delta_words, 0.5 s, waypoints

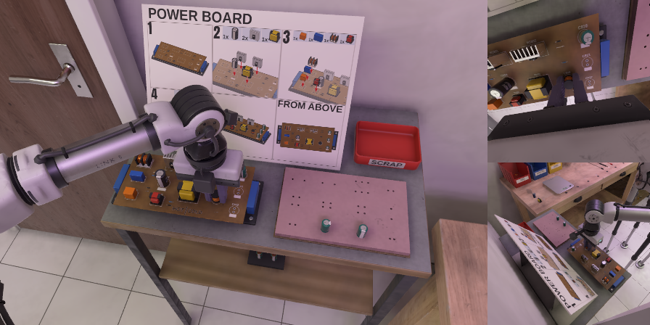R -90 628 389, 0 100 0, 98 0 -19, 17. Camera 675, -5 80 59, 100 6 0

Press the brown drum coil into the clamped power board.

R down 11 tipaway 0 close 8
